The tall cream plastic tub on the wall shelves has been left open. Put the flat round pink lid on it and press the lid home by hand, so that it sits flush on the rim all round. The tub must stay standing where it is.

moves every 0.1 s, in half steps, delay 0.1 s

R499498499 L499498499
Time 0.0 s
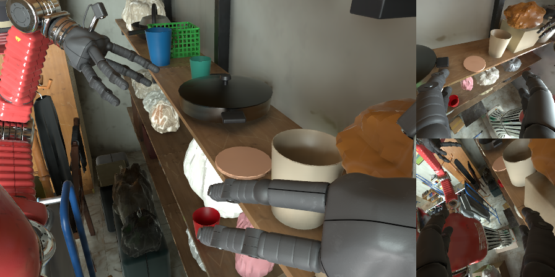C529 R517554299464565567590542507126t518426647i518574647m482574647r482426647e540585216 L462554400582552476479489403126t518574647i518426647m482426647r482574647e376595422

L500498500
L503502506
L510508513497498500500
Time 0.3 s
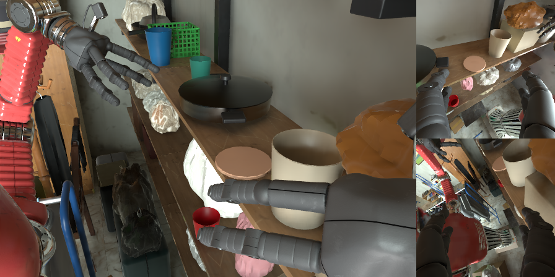C529 R517554299464565567590542507126t518426647i518574647m482574647r482426647e540585216 L462554400582552476478489403126t518574647i518426647m482426647r482574647e376595422

L516514520496496498500e512520510
L523520527496496498500e518526513
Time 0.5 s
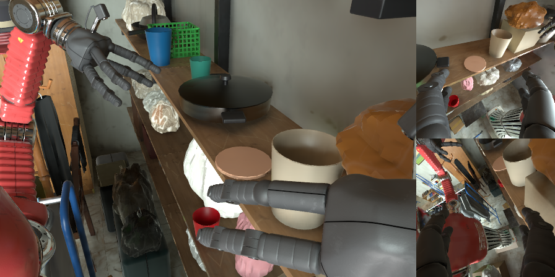C529 R517554299464565567590542507126t518426647i518574647m482574647r482426647e540585215 L464556402582552476479488403126t518574647i518426647m482426647r482574647e378598424

L530526529496498501500e526528516
L542532529496498501500e536532521
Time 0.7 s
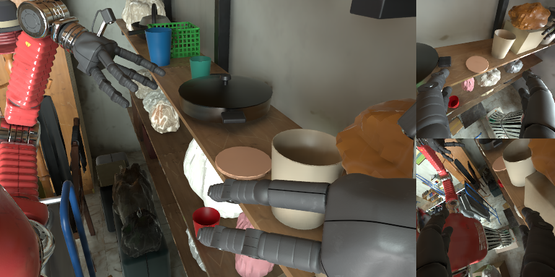C529 R517554299464565567590542507126t518426647i518574647m482574647r482426647e540585215 L466558404583551476480487403126t518574647i518426647m482426647r482574647e379600424

L553536530496496501500e542536521
L562536524e549536520
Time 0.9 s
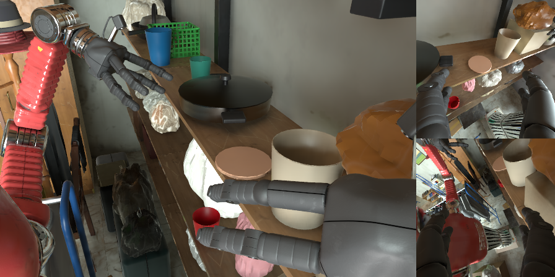C529 R517554299464565567590542507126t518426647i518574647m482574647r482426647e540585216 L470562407582551476481485403126t518574647i518426647m482426647r482574647e382603426

L568536513e557530520
Re500498497 L573536505503500503500e566526520
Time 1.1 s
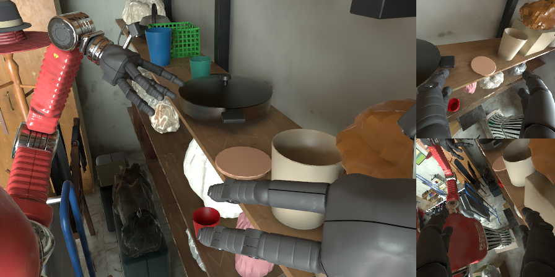C529 R517554299464565567590542507126t518426647i518574647m482574647r482426647e540585216 L477566410583551476482484403126t518574647i518426647m482426647r482574647e387606429

R499498499e499502499 L575532495504500504500e567518516
Re500504503 L582530485507502504500e572510515
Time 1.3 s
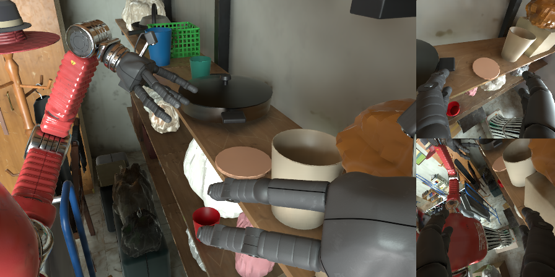C529 R517555299464565567590542507126t518426647i518574647m482574647r482426647e540584215 L486571411582552477482484403126t518574647i518426647m482426647r482574647e398610432

L581526478508502503500e568504507
L570520475510502502500e556498504
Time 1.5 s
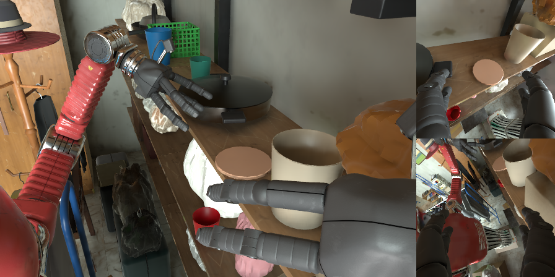C529 R517554299464565567590542507126t518426647i518574647m482574647r482426647e540585215 L494574410581554477482486403126t518574647i518426647m482426647r482574647e403611432

L563516471513504502500e555496503
L553510469513504502500e552490500
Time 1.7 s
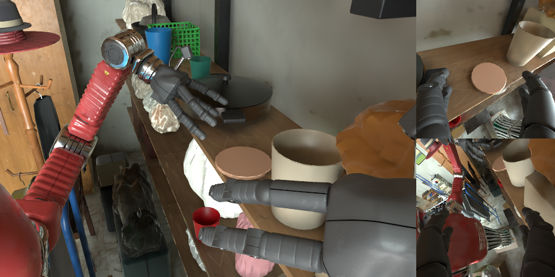C529 R517554299464565567590542507126t518426647i518574647m482574647r482426647e540585216 L502577407580556478481489402126t518574647i518426647m482426647r482574647e410611433

L547508469511502500500e545488498
L537504473510502499500e534490498
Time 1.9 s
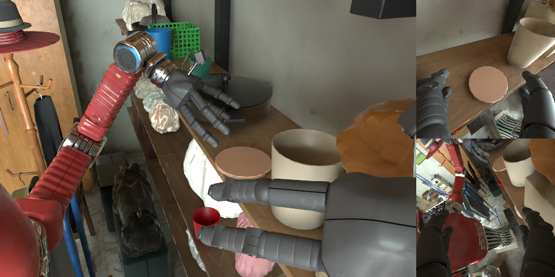C529 R517554299464565567590542507126t518426647i518574647m482574647r482426647e540585216 L510578403579558480479495402126t518574647i518426647m482426647r482574647e418609433

L526502481508502500500e521494499
L514500489
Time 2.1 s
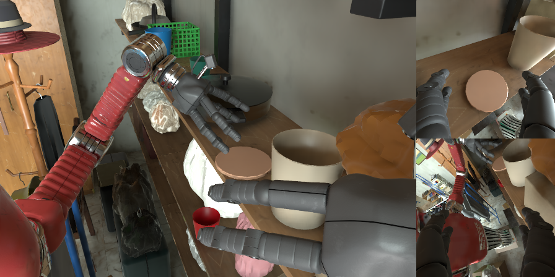C529 R517554299464565567590542507126t518426647i518574647m482574647r482426647e540585216 L513579401579558482479498402126t518574647i518426647m482426647r482574647e420608433

L503498494
hold
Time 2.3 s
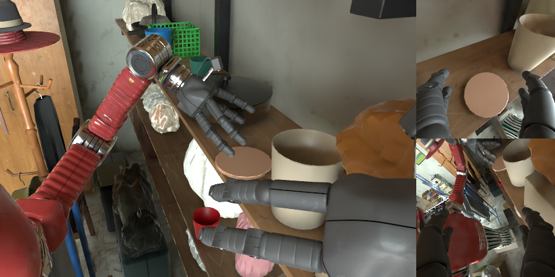C529 R517554299464565567590542507126t518426647i518574647m482574647r482426647e540585216 L515579400579559482478500402126t518574647i518426647m482426647r482574647e422608433

hold
hold
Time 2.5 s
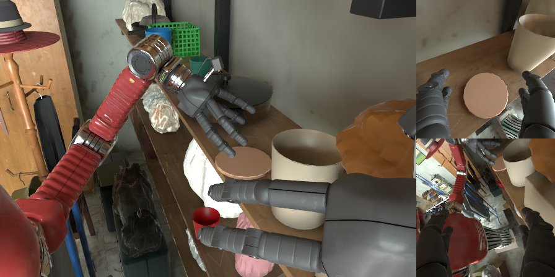C529 R517554299464565567590542507126t518426647i518574647m482574647r482426647e540585216 L515579399579559482478500402126t518574647i518426647m482426647r482574647e422608433

hold
hold
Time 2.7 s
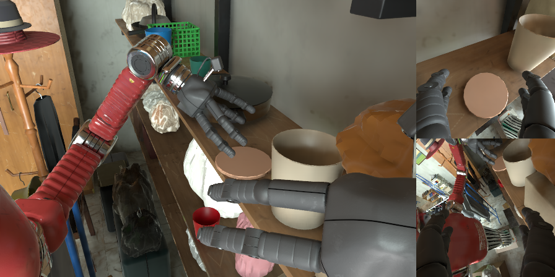C529 R517554299464565567590542507126t518426647i518574647m482574647r482426647e540585216 L515579400579559482478500402126t518574647i518426647m482426647r482574647e422608433

hold
L496494498
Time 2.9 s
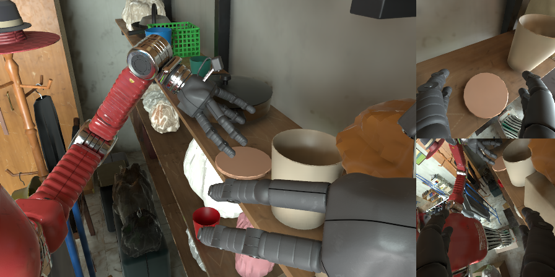C529 R517554299464565567590542507126t518426647i518574647m482574647r482426647e540585216 L515579400579559482478500402126t518574647i518426647m482426647r482574647e422608433

hold
hold
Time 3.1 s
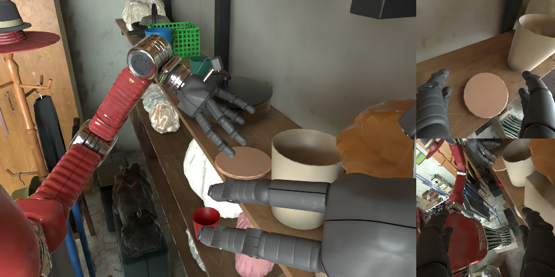C529 R517554299464565567590542507126t518426647i518574647m482574647r482426647e540585216 L515579400579559482478500402126t518574647i518426647m482426647r482574647e422608433

hold
L504510496
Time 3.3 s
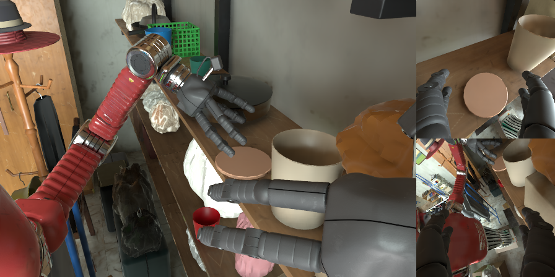C529 R517554299464565567590542507126t518426647i518574647m482574647r482426647e540585216 L515579399579559482478500402126t518574647i518426647m482426647r482574647e422607433

L511524495
L514534495
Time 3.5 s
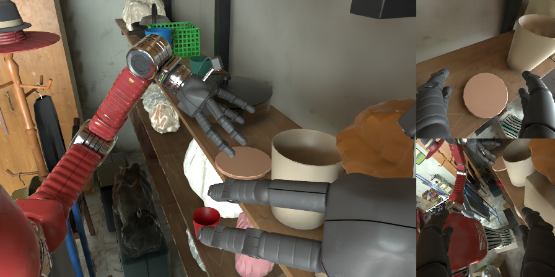C529 R517554299464565567590542507126t518426647i518574647m482574647r482426647e540585216 L515580399579559482478500402126t518574647i518426647m482426647r482574647e422608433

L513536493
L509540495
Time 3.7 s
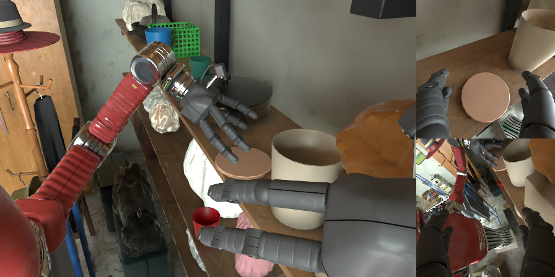C529 R517554299464565567590542507126t518426647i518574647m482574647r482426647e540585216 L517584399579559482478500402126t518574647i518426647m482426647r482574647e421609433

L503540497501500499500
L499532499
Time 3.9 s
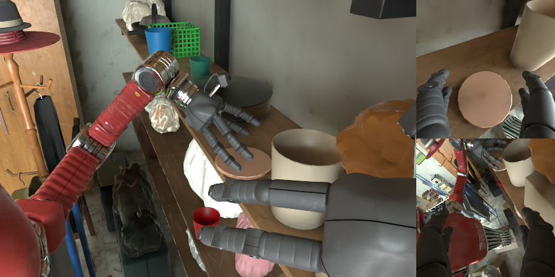C529 R517554299464565567590542507126t518426647i518574647m482574647r482426647e540585216 L519589398579559483478500402126t518574647i518426647m482426647r482574647e418612433

L499524499
L499514499
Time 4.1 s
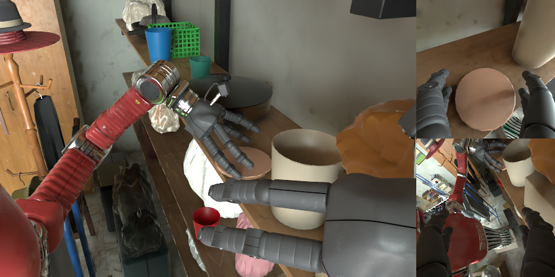C529 R517554299464565567590542507126t518426647i518574647m482574647r482426647e540585216 L519592398579559483479500402126t518574647i518426647m482426647r482574647e416612433

L499508499
L499504499
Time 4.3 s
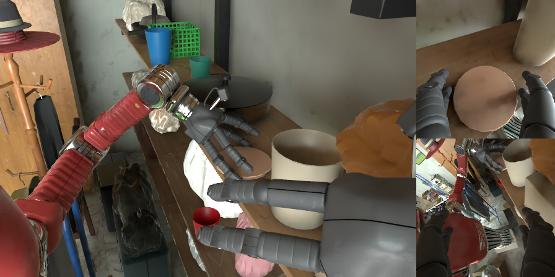C529 R517554299464565567590542507126t518426647i518574647m482574647r482426647e540585216 L519594398579558483479500402126t518574647i518426647m482426647r482574647e415613433

hold
L499504499501500501500
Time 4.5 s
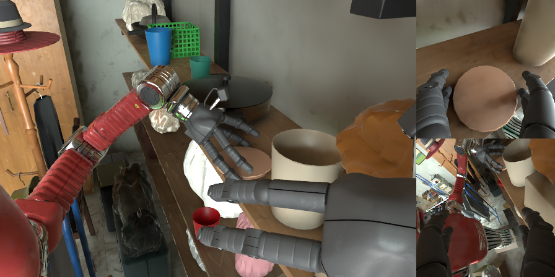C529 R517554299464565567590542507126t518426647i518574647m482574647r482426647e540585216 L519594398579558483479500402126t518574647i518426647m482426646r482574647e415613433

hold
hold
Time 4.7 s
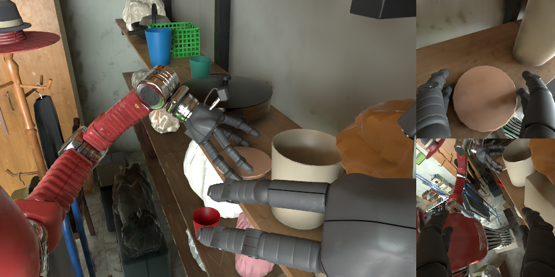C529 R517554299464565567590542507126t518426647i518574647m482574647r482426647e540585216 L519594398579558483479500402126t518574647i518426647m482426646r482574647e415613433

L501502499
L501500499t500498500i500502500m500502500r500498500
